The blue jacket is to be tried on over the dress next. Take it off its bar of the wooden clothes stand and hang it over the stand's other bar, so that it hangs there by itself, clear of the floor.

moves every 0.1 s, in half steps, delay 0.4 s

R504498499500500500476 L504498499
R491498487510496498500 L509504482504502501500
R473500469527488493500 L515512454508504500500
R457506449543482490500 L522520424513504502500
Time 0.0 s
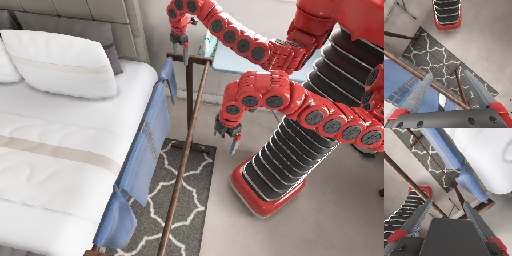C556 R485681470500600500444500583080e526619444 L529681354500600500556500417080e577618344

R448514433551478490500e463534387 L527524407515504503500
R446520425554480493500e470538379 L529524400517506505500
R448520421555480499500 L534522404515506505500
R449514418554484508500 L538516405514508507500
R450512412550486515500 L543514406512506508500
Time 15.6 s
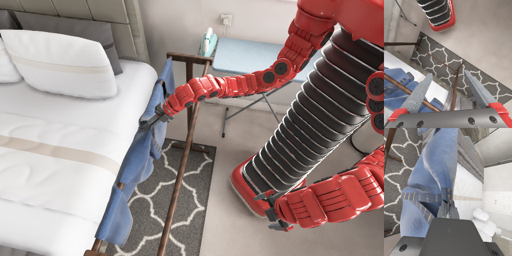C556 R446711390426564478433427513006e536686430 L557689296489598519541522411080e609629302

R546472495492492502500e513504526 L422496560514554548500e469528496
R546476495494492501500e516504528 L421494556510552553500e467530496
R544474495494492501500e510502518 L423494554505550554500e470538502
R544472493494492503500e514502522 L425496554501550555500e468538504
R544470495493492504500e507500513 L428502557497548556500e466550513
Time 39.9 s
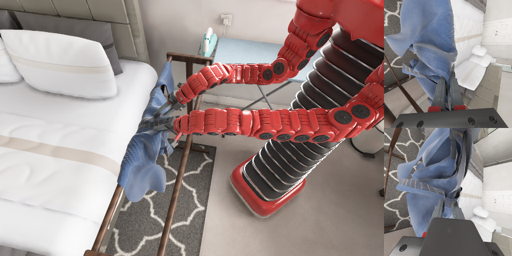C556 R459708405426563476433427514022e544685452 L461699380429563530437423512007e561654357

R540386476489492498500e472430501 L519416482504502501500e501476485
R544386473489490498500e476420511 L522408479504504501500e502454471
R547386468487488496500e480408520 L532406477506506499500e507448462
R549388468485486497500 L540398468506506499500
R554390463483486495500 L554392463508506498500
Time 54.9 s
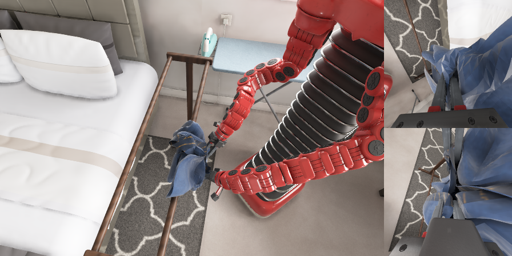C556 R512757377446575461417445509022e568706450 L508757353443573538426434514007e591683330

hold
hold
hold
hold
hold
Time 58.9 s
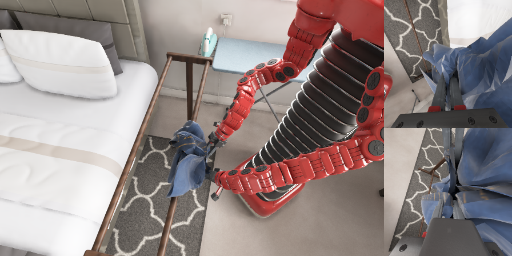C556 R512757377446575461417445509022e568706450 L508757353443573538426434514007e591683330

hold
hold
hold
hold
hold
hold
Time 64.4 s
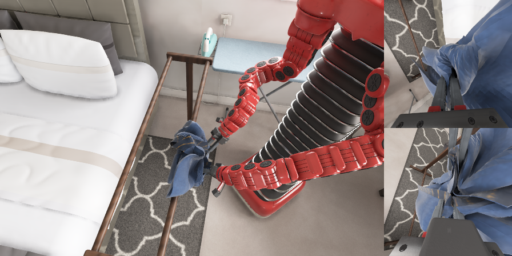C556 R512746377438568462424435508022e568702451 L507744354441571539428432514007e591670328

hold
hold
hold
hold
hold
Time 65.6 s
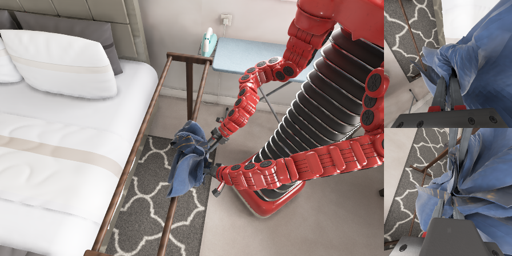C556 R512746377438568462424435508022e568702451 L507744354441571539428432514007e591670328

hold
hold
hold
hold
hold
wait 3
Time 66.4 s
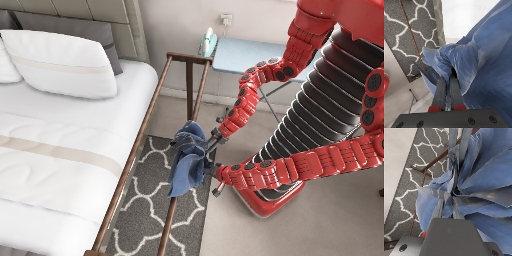C556 R512746377438568462424435508022e568702451 L507744354441571539428432514007e591670328

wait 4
R508464500502496491500 L510466498506506499500
R516430501503494483500 L516436497509514496500
R519400502505490475500 L519408494515520493500
R519390502507488472500 L517396493517522493500
R515384503507486474500e429430479 L511390496517520493500
R509382502506488478500e420412485 L508390498513518493500
R503380506505490483500e416390500 L500384502510514498500
R498380509502492489500e422378509 L495382505508512500500
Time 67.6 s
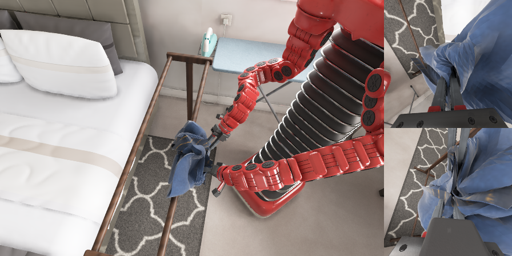C556 R513738377443573462420441506022e565698450 L509737354445570544427433515007e592667325

R493382514502492491500e430378518 L489378504507510503500
R489382514e441382522 L485380505
R479384516496496501500e453398521 L476382505503504506500
R471386516493498507500e468416523 L469386508502500508500
R461390518490498512500 L460388512500496510500
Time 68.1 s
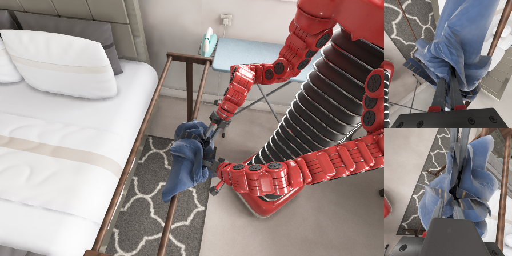C556 R514716377457581461412452498022e551681449 L510717353453568555427434518007e591658321

R459396518491498516500 L456392513498494513500
R468422514 L467418510
L483452507
hold
hold
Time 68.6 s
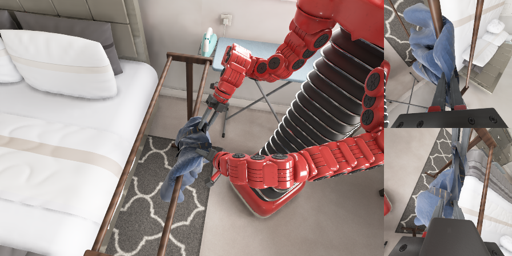C556 R509695380457580458413452497022e542662453 L504695354452566557429432519007e588649320

hold
hold
hold
L504496501500500502500
R504496501
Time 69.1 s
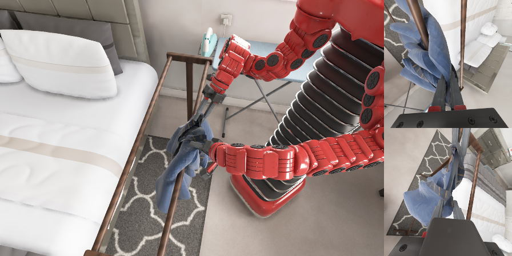C556 R505685382454576455415447497022e541657455 L500685355448565556431430518007e585644322

hold
hold
hold
hold
hold
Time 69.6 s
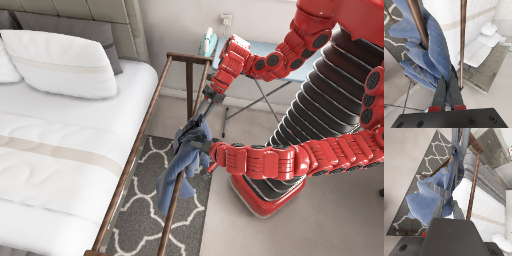C556 R505685382454576455415447497022e541657455 L500685355448565556431430518007e586644322

hold
hold
hold
hold
hold
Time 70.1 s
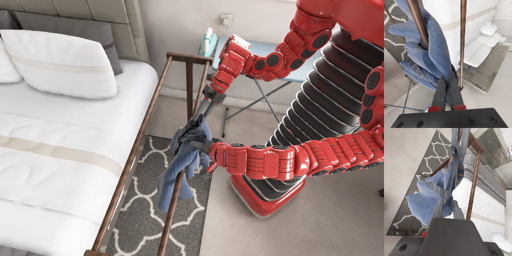C556 R505685382454576455415447497022e541657455 L500685355448565556431430518007e586645322

hold
hold
hold
hold
hold
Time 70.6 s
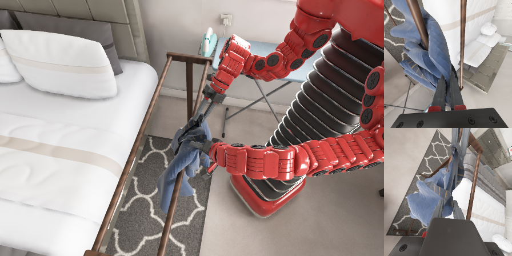C556 R505685382454576455415447497022e541657455 L500685355448565556431430518007e586645322

hold
hold
hold
hold
hold
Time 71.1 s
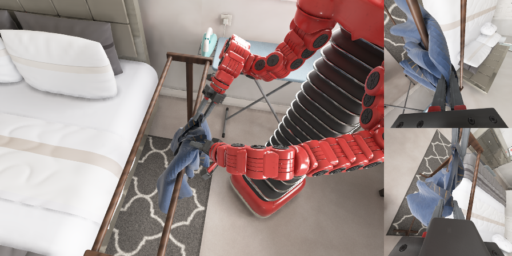C556 R505685382454576455415447497022e541657455 L500685355448565556431430518007e586645322

hold
hold
hold
hold
hold
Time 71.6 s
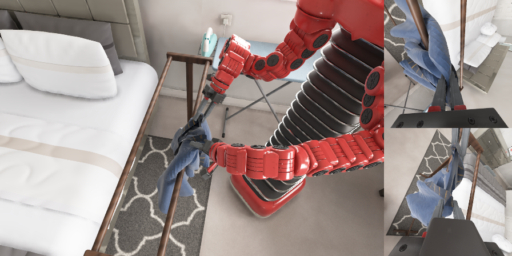C556 R505685382454576455415447497022e541657455 L500685355448565556431430518007e586645322

hold
hold
hold
hold
hold
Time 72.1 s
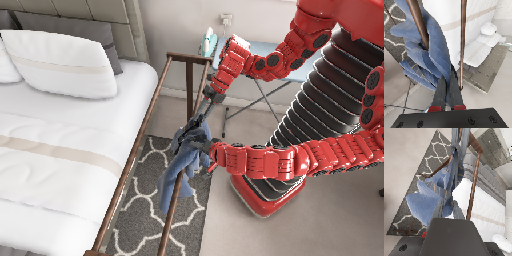C556 R505685382454576455415447497022e541657455 L500685355448565556431430518007e586645322

hold
hold
hold
hold
hold
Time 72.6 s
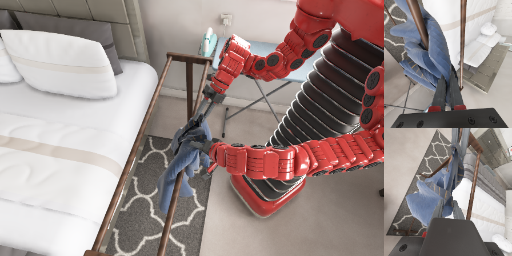C556 R505685382454576455415447497022e541657455 L500685355448565556431430518007e586645322

hold
hold
hold
hold
hold
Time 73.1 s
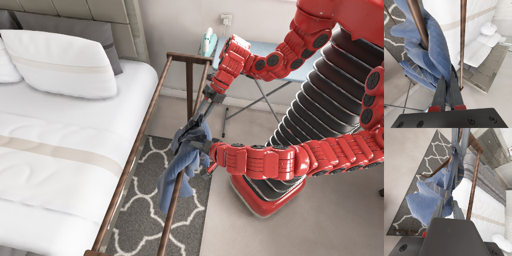C556 R505685382454576455415447497022e541657455 L500685355448565556431430518007e586645322

hold
hold
hold
hold
hold
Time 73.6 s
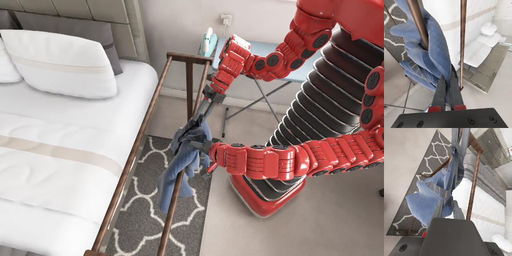C556 R505685382454576455415447497022e541657455 L500685355448565556431430518007e586645322

hold
hold
hold
hold
hold
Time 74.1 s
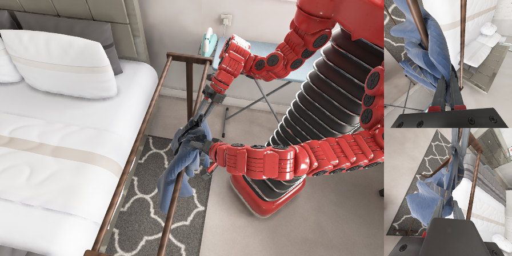C556 R505685382454576455415447497022e541657455 L500685355448565556431430518007e586645322

hold
hold
hold
hold
hold
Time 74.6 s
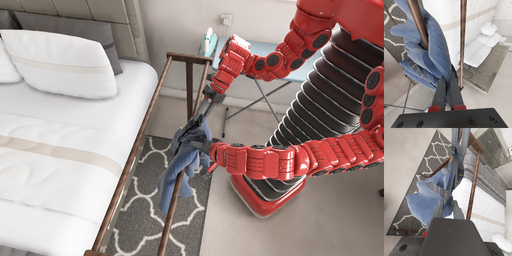C556 R505685382454576455415447497022e541657455 L500685355448565556431430518007e586645322

hold
hold
hold
hold
hold
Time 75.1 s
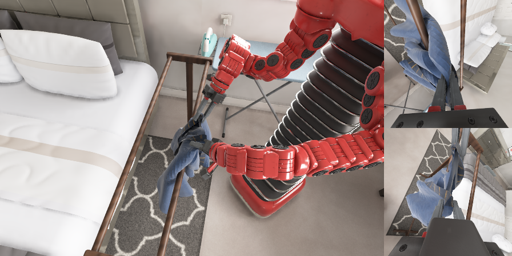C556 R505685382454576455415447497022e541657455 L500685355448565556431430518007e586645322

hold
hold
hold
hold
hold
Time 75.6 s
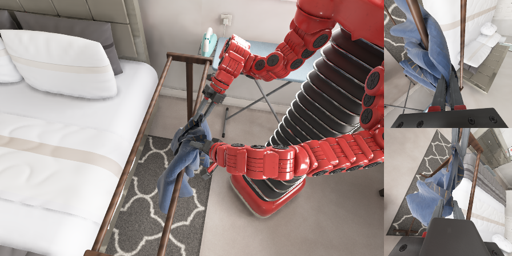C556 R505685382454576455415447497022e541657455 L500685355448565556431430518007e586645322

hold
hold
hold
hold
hold
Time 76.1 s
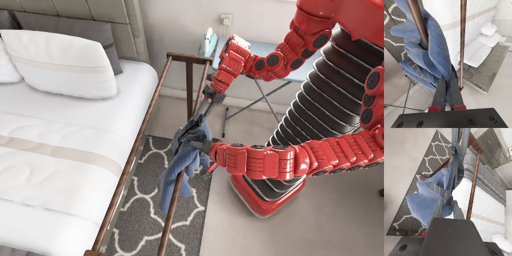C556 R505685382454576455415447497022e541657455 L500685355448565556431430518007e586645322

hold
hold
hold
R520532496501502496500 L518532497502498498500e509512494
R533568493504504489500 L533568491503498493500
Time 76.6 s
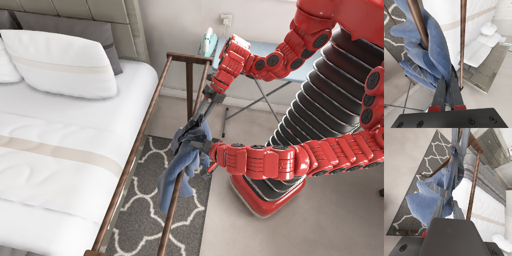C556 R505685382454576455415447497022e541657455 L500685355448565556431430518007e586645322

R545600489505504485500 L543600490504496491500
R545614489505504485500 L544614487502496491500
R538618488504504489500e536582487 L539618490500496492500
R533620491503506493500e542588488 L535618493497496494500
R527616493e546596487 L529620494495494495500
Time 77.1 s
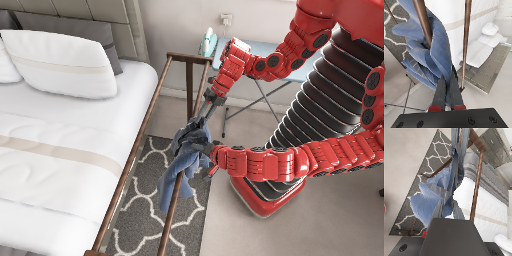C556 R507691381455578456414449498022e542659455 L502691355449565556430431517007e587646321

R522614496502506500500e549590490 L524616495493494495500
R516610497501506504500e553592492 L516608497491494498500
R508602498499508506500e554584495 L510602498490492500500
R502594500498508509500e554584495 L504594499488492502500
R497590505498508511500e551574498 L498588498488490502500
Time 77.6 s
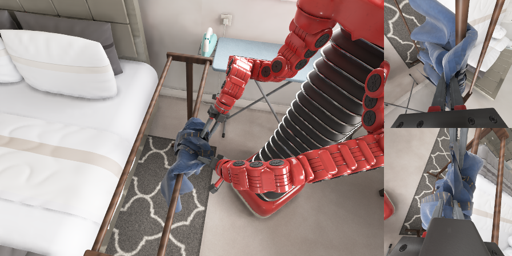C556 R514714379459582460411455500022e549675452 L508714353450567554426434515007e591657321

R493582505498508513500 L494582501488490502500
R489574506498510511500 L490572500488490502500
R491552504 L492550502
R494528503499504504500 L496528501
hold
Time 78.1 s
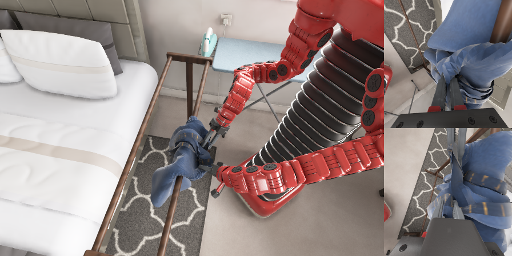C556 R515734379454580461413451504022e559691451 L509734353447570548426434515008e592666323

hold
hold
hold
hold
hold
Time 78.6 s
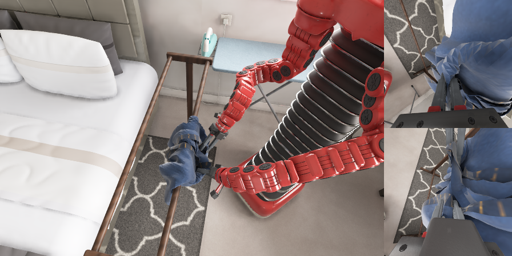C556 R513742379449577462415447507022e563697452 L508742353445571543426434515008e590671326

hold
hold
hold
hold
hold
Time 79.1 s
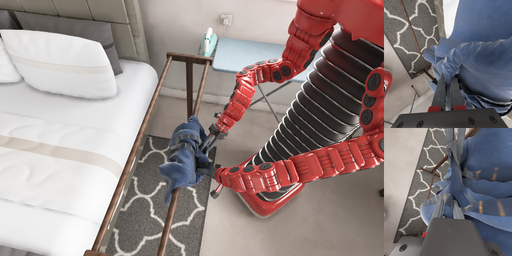C556 R513742379449577462415447507022e563697452 L508742353445571543426434515008e590670326

hold
hold
hold
hold
hold
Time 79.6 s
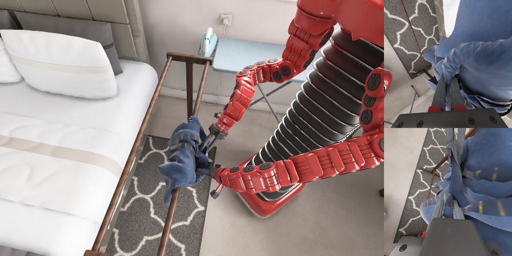C556 R513742379449577462415447508022e563697452 L508742353445571543426434515008e590670326

hold
hold
hold
hold
hold
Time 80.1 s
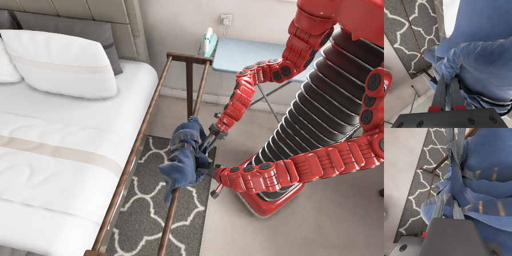C556 R513742379449577462415447508022e563697452 L508742353445571543426434515008e590670326

hold
hold
hold
hold
hold
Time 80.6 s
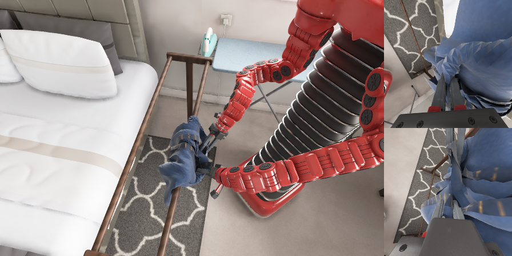C556 R513742379449577462415447508022e563697452 L508742353445571543426434515008e590670326

hold
hold
hold
hold
hold
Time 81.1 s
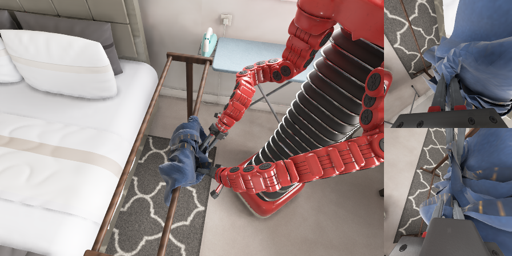C556 R513742379449577462415447508022e563697452 L508742353445571543426434515008e590670326

hold
hold
hold
hold
hold
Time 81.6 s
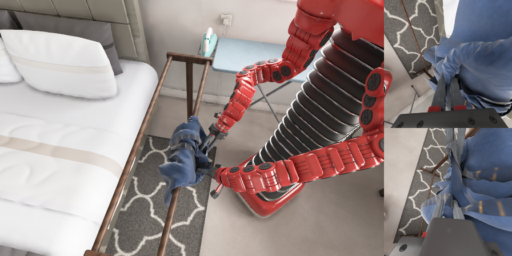C556 R513742379449577462415447508022e563697452 L508742353445572543426434515008e590670326

hold
hold
hold
hold
hold
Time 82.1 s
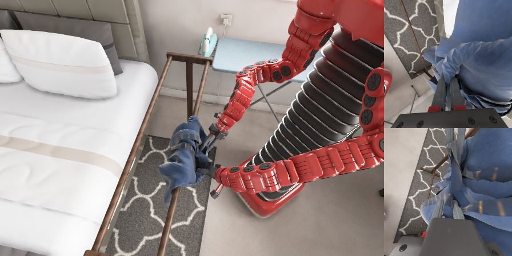C556 R513742379449577462415447508022e563697452 L508742353445571543426434515008e590670326

hold
hold
hold
hold
hold
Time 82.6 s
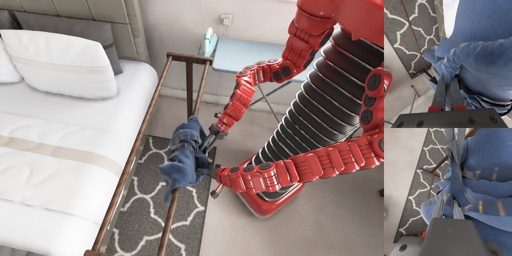C556 R513742379449577462415447508022e563697452 L508742353445571543426434515008e590670326

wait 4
R502516500500500498500 L502510500
R502534500501498494500 L502522500502502500500
R500550502500496492500 L502532502
R500554502500496490500 L504536501504502497500
R502538500 L505526503
L504514499
R502506502
hold
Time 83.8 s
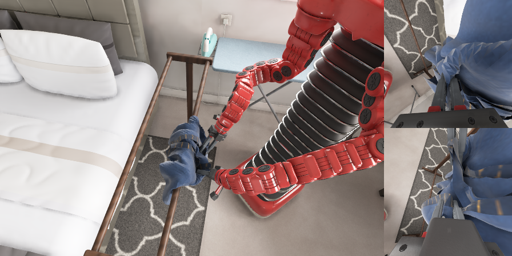C556 R513748379451579462414450506022e563698452 L507745353445571544427434515008e590673326

hold
hold
hold
hold
R500498500
